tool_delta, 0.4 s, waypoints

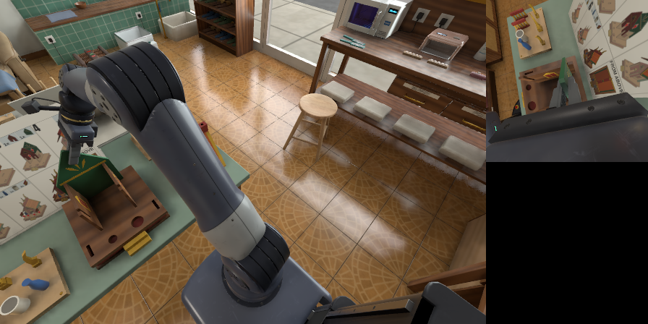R -479 468 373, -42 82 -40, -69 0 72, 8. Base. Camera 684, 0 79 61, 100 0 0

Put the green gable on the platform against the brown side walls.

R499500501500500500514 B500500500
